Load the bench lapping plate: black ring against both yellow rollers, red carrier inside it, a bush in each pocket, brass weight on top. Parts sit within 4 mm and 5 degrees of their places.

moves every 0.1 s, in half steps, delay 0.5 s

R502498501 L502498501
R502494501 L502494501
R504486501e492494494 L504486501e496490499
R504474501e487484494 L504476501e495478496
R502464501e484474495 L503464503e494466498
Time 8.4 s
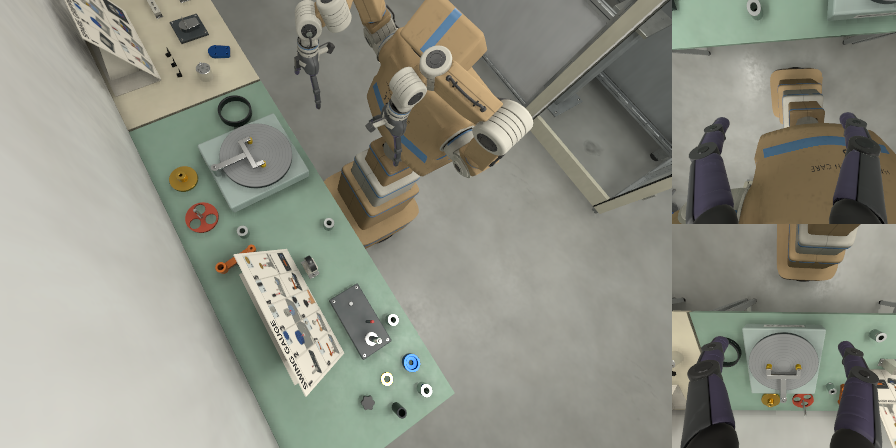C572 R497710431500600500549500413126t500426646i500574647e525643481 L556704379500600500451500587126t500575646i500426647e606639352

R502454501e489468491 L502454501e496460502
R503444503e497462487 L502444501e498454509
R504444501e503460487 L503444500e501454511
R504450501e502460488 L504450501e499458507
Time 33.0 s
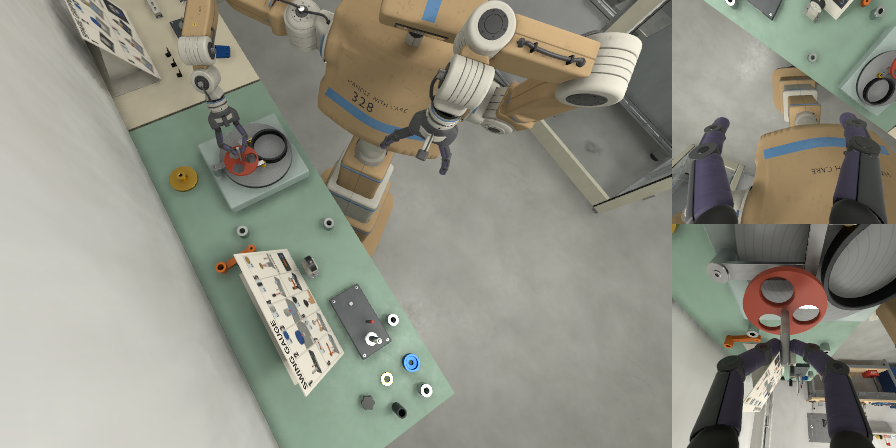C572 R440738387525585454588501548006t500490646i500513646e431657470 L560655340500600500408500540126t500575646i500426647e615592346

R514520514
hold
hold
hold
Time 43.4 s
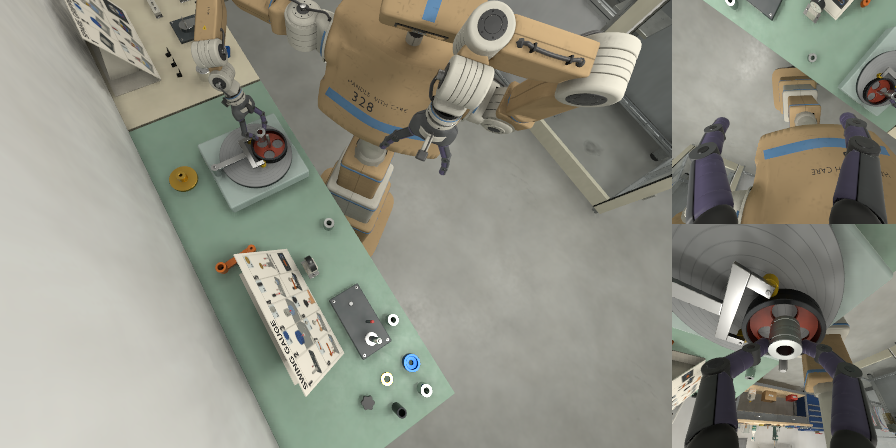C572 R454752414536591481548500587033t500476645i500526646e433659473 L560655340500600500408500540126t500575646i500426647e615592346

hold
R501496498
hold
hold
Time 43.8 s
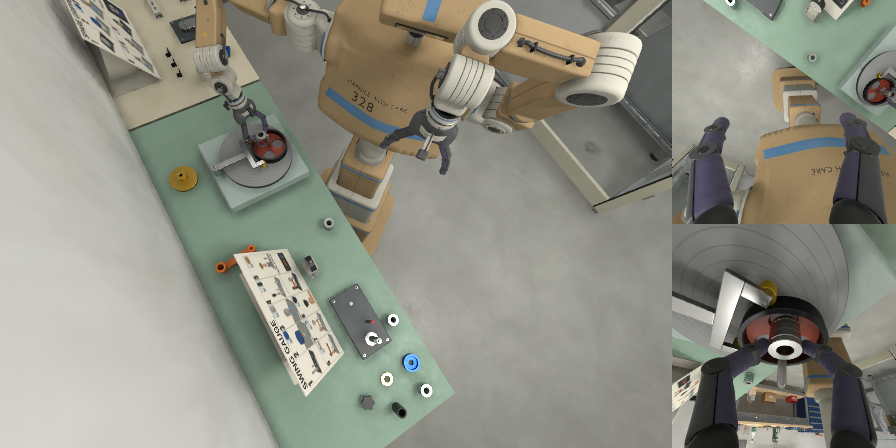C572 R455756414535591480549500587033t500476645i500526646e432659472 L560655340500600500409500540126t500575646i500426647e615592346

hold
R503502500
R503510500
R503512500
R504512501
R503512500
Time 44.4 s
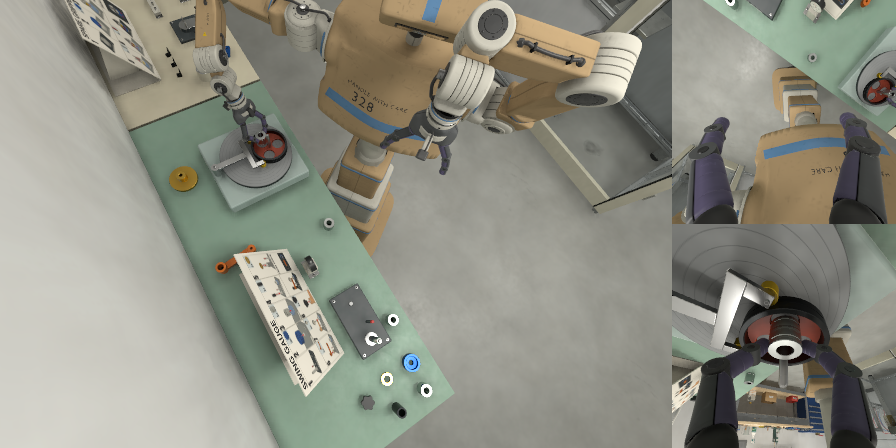C572 R454756414535591480549500587033t500476645i500526646e432660472 L560655340500600500408500540126t500575646i500426647e615592346

R503512503
Rt500527489i500458479
R502498501500500500500
hold
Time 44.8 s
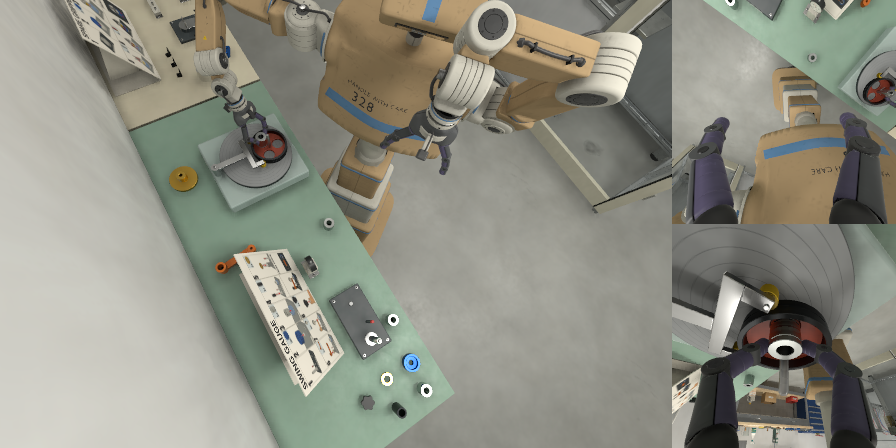C572 R454758413535591481549500587033t500476645i500526646e431660470 L560655340500600500408500540126t500575646i500426647e615592346

hold
R503498500t500521492i500467486
Rt500507498i500488497
Rt500499500i500501500
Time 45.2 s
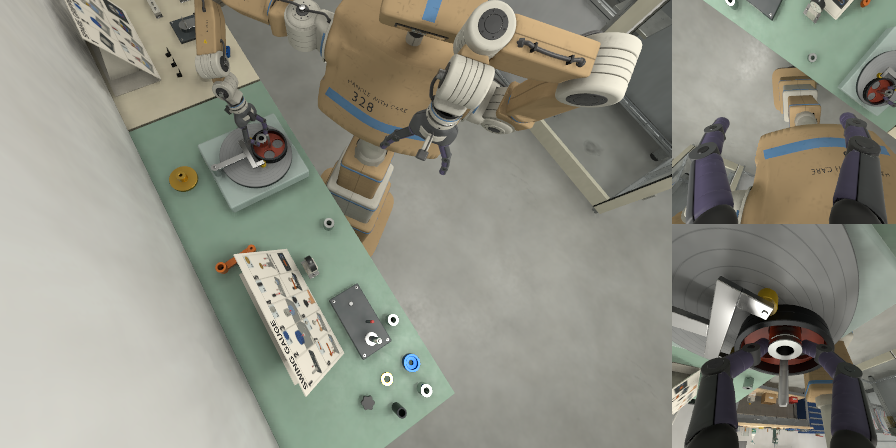C572 R454761413536591481549500587033t500476645i500526646e430660469 L560655340500600500408500540126t500575646i500426647e615592346

Rt500497500i500503500
Rt500495500i500504500
Rt500493500i500504500
Ri500504500
Ri500502500
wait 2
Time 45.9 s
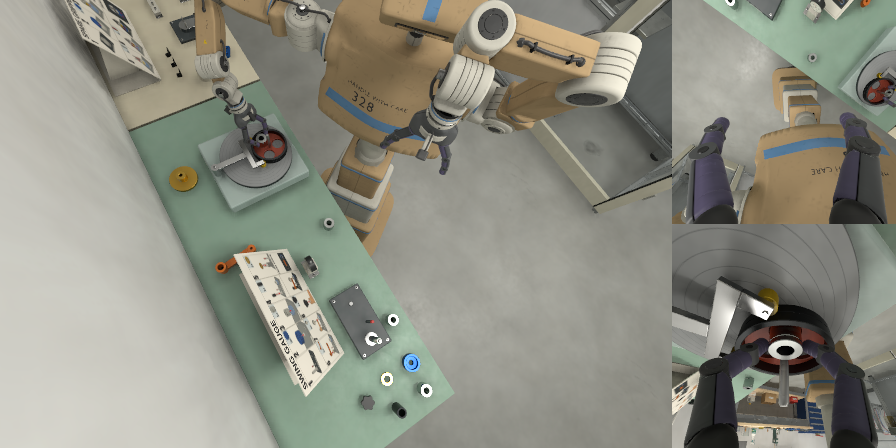C572 R454761413536591481549500587039t500474645i500529646e430660468 L560655340500600500408500540126t500575646i500426647e615592346

R503476500t500494500i500506500
R509454495
R534448468t500495501
R560456438502496501500i500502500
R577472413503492503500
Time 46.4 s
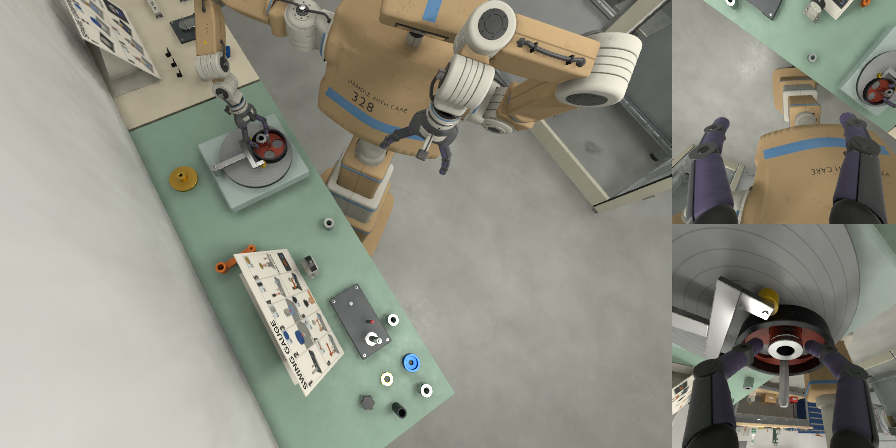C572 R454761413536591481549500587048t500467645i500532646e430660468 L560655340500600500408500540126t500575646i500426647e615592346

R583488403502490504500e454510360
R586496402502490504500
R588496404501490506500
R592496405502488504500
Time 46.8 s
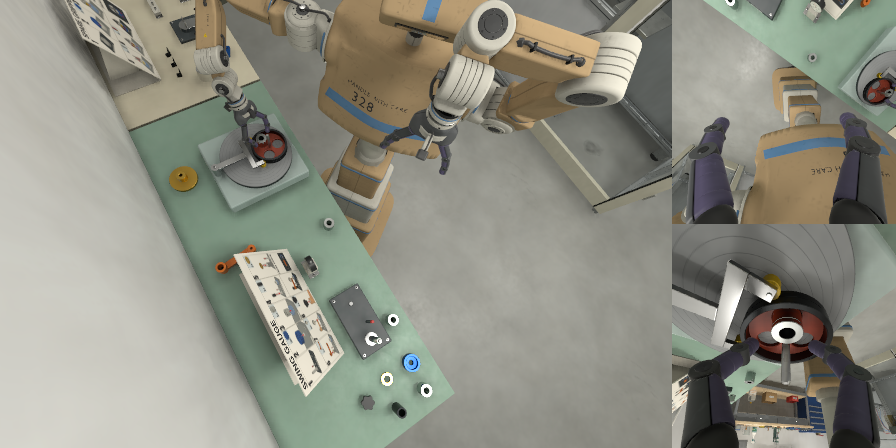C572 R457754411535591480549500587059t500462646i500537646e431660470 L560655340500600500408500540126t500575646i500426647e615592346

R593496403501488506500 L505498504
R592496402501490506500e554498331
R591496403501490506500
R588496404501490506500
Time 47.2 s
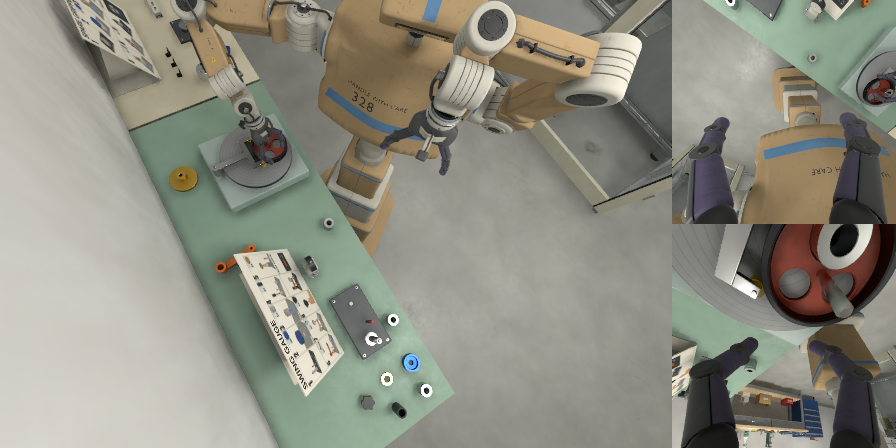C572 R471751394534593484544499590060t500461646i500538646e423661443 L560655340500600500408500540126t500575646i500426647e615592346

R592498402501488506500
R588510407499488504500
R583528410499490504500
R570556423499492504500
